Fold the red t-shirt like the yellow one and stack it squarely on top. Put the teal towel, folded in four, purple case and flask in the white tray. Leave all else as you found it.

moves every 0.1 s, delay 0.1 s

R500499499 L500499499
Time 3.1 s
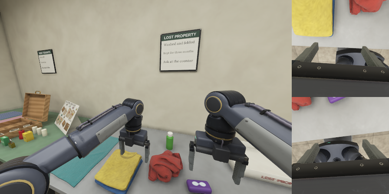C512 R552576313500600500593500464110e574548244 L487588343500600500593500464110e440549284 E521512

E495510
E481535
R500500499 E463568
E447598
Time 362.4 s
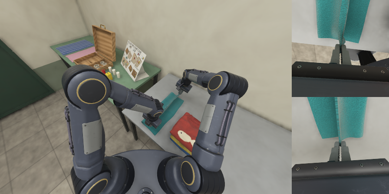C550 R575659392500599516427489567005e575562314 L508659319492599508573511432003e465542294 E500550

R507514492502501502500 L507514492502500502500
R507514492503500503500 L506514492503500502500
R506512493 L505513493502500502500
R505511494502500502500 L505512494502500502500
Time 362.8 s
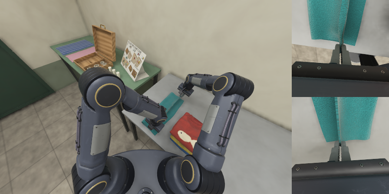C550 R579665389497598519428485567005e579563313 L511666316489599510573516433003e474544294 E500550

R502508497 L502508497
R501505498 L501505497
R500501499501500500500
hold
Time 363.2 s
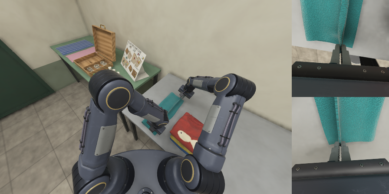C550 R579668388496598521428483567005e580564313 L512668316488599512572517433003e477546293 E500550

hold
hold
R499500499 L499501499500500501500
R500501499 L499502499
R500504498501500501500 L499504499501500501500
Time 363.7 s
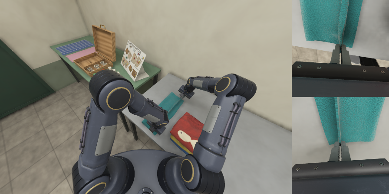C550 R579669388496598521428483567005e580564313 L512669315487598511572517433003e478546294 E500550

R500506498 L500506499502500501500
R500507498501500501500 L500508498502501502500
R500508498501500501500 L500509498502501502500
R501507498502500502500 L500507498
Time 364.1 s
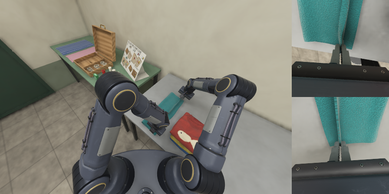C550 R580671388494597522428481567005e582565313 L512672315485598514571520433003e483548293 E500550

R501505499502500502496 L500505498501500502510
R501502498501500501497 L501503497501500502504
R501501498501500500505 L501501497501500501506
R501500498 L500500497
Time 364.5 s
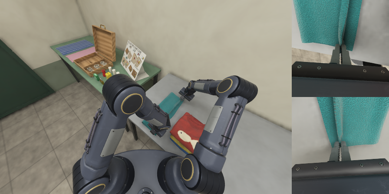C550 R581674387492597524429478567005e584566313 L513674315483597515571523433013e485549292 E500550

R501499497500500500510 L501500498
R501499497 L501500498500500500507
R501499497500500500505 L501500497500500500513
R501499497 L502499497
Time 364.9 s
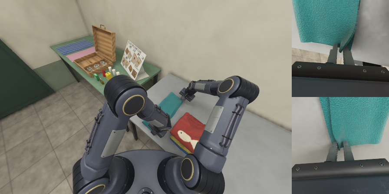C550 R581674386492597524429478567020e585566312 L513674314483597515571523433020e486549292 E500550

R501499497500500500503 L502499497500500500503
R502499496 L503499496
R504498495500500500504 L503499495500500500503
R505496494 L504498494
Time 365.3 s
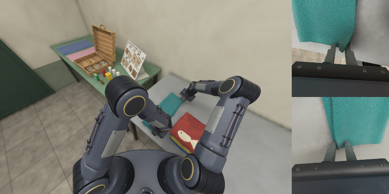C550 R582674385492597524429478567027e586566311 L515674313483597515571523433026e487549291 E500550

R505495494 L505497494
R505494494 L506495493
R505493493500500500504 L506493493500500499504
R505491493 L505490494
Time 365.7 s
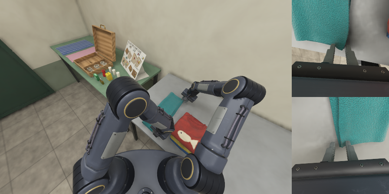C550 R585672383492597524429478567031e587564309 L517672310483597515571523433030e487548289 E500550

R505488494 L504488494
R503486496499500498500 L503486496499500499500
R502483498497500496500 L502484498498500497503
R499481499496500495500 L499482499496500496500
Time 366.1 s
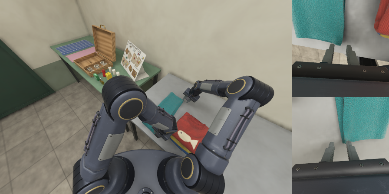C550 R587667381494597523428479567031e586561307 L519667309484598514571521433033e483546289 E500550

R498479500496500495503 L498480499495500495500
R498479501496500496500 L498480501496500495500
R497481501496500496500 L497482501497500496500
R498486501497500497500 L497487501497500498500
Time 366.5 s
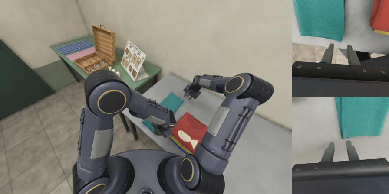C550 R587659382500599517427488568031e582557306 L519659309491599509572512432033e473542290 E500550

R497491500 L498492500498500498500
L499496500
hold
R499499499
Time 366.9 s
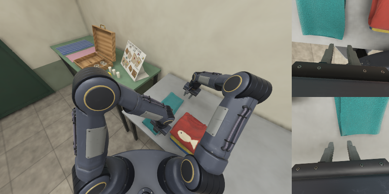C550 R586656382502599515427491568034e581557306 L518656309493600506573509432033e470541290 E500550

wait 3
R495499497500501500500 L497499500500501500500
R489499494500503500500 L493499502500503500500
R480499490500505501500 L487500504501506500500
R472499485500508502500 L483500507501508499500
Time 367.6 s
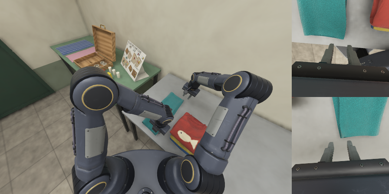C550 R582656380501599515430490571034e579555305 L516656310493600507569509429033e468541290 E500550

R464499480500511502500e482486494 L478500509501511499500
R458500478500512503500e478486493 L475500510501512499500
R455500477500512503500 L474501511502513498500
R456500476499513503500 L474500512502514498503
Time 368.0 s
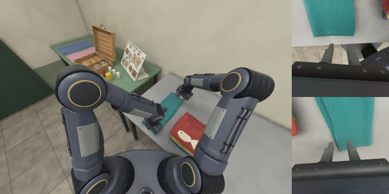C550 R566656371500599515443488581034e571549302 L506656315497600509557509418033e459540291 E500550

R456499476500513503500 L474500512501514499500
R455500477500513504500 L474500511501513499500
R455501477500513504500 L474500511502513499500
R457500477500512503500 L474500511502513499500
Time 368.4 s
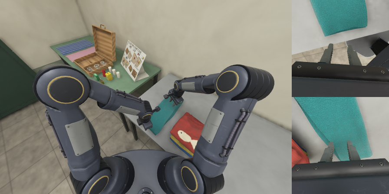C550 R547657362498599515461485591034e563544298 L496657320501599511539510409036e449539291 E500550

R457500477499512503500 L474501511501513499500
R455500476499513503503 L474500511501513498500
R456501477500513503500 L475500511502513499500
R456500476500513504500 L474500511502513499500
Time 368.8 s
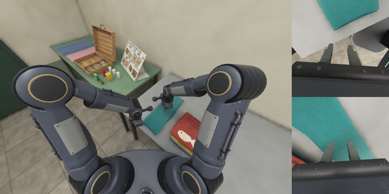C550 R529657353497599515479484596034e552541295 L485657325505599512521511403036e439539291 E500550

R456500476500513504500e470495491 L474500511502514499500
R456501476500513504500 L474500511501514499500
R455501477500512503500 L474500511501513499500
R456501477500512503500 L475501511501513499500
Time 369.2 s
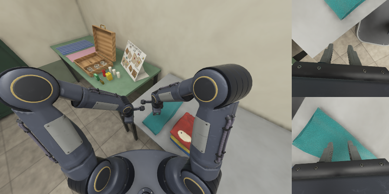C550 R511658343495599516498484599037e540540291 L474658331509599513502513401036e429541290 E500550

R456500477500513504500 L475501511502513499500
R458500477500513504500 L475500511502513498500
R462500479499511503500 L478499510502512499500
R469500483499509503500 L482500507501510499500
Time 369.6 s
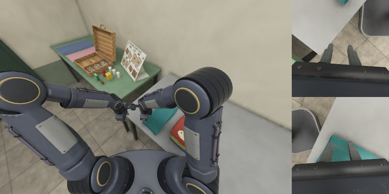C550 R493658334493598517516484597037e527540285 L464658335514598513484515402036e421543288 E500550

R478500487500507502500 L488500505501508500500
R487500492500504501500 L493499503500504500500
R494500496 L497499501500502500500
hold
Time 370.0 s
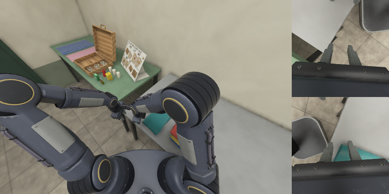C550 R486659331493598517523485596037e522540283 L460658337515598512477515404036e418544287 E500550

R501499499
hold
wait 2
R502499499 L502499499
R503500499 L503499499
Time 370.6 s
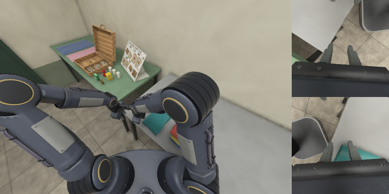C550 R486658331493598517523485596037e523540282 L460658337515598512477515404036e418544287 E500550

hold
hold
hold
B499500498
B498502489
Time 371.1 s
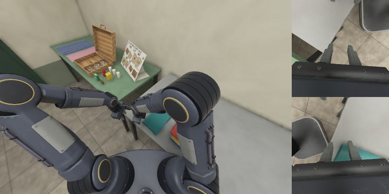C550 R487659331493598517523485596037e523540282 L460658337515598512477515404036e418544287 E500550

B495505475
B491508460
B488511447
B487513437
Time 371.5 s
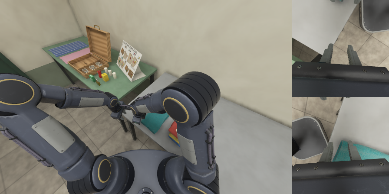C550 R487659331493598517523485596037e523540281 L460658337515598512477515404036e418544288 E500550

B486514429
B485515426
B484515426
B485515428
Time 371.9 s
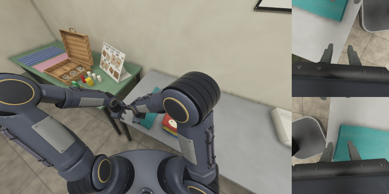C550 R487659331493598517523485596037e523540281 L460658337515598512477515404036e418544289 E500550

B487513436
B489511444
B491508456
R501499499 B493506470
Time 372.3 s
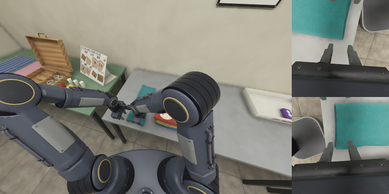C550 R487659331493598517523485596037e523540282 L460658337515598512477515404036e418544288 E500550

B497503486
hold
hold
hold
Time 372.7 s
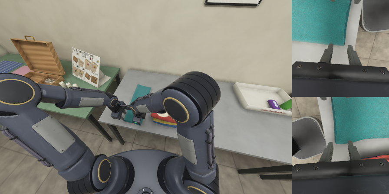C550 R487659331493598517523485596037e523540283 L460658337515598512477515404036e418544288 E500550

hold
hold
hold
R501502499 L501502499
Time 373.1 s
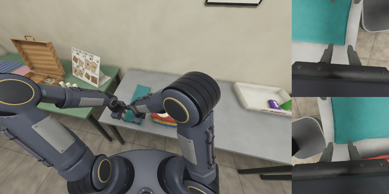C550 R487658331493598517523485596037e523540283 L460658337515598512477515404036e418544287 E500550

R501505499 L501506500
R501511499501500500500 L501511501501500500500
R500515499502500500500 L500515501502500500500
R500519499503500500500 L500519501502500499500
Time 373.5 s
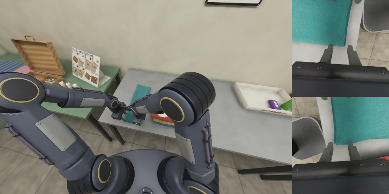C550 R487663331493598518523484596037e520542284 L460663338515598513477517404036e419546291 E500550

R500520500503500500500 L500521502502500499500
R501519500502500500500 L501519502503500500500
R501516499502500500500 L501516501503500500500
R501512499502500500500 L501512500
